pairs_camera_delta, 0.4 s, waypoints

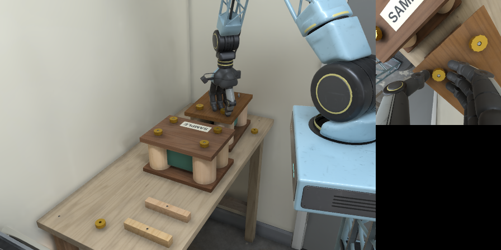R 150 -69 1365, 3 89 46, -32 -43 85, 40, tips 0 -32 176, 30 30 178, 0 31 179, -30 31 178. Base. Camera 754, -3 -88 -47

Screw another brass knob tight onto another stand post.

position x=+0 y=+1 z=-1 rotation rx=+0.0 ry=+0.4 rz=+0.1 grip=-10 thumb thumb_x=+0 thumb_y=+4 thumb_z=+0 index index_x=+0 index_y=-5 index_z=+0 middle middle_x=+0 middle_y=-6 middle_z=-1 ring ring_x=+0 ring_y=-4 ring_z=+0 | base forward=+0 left=+0 turn_left=+0.0
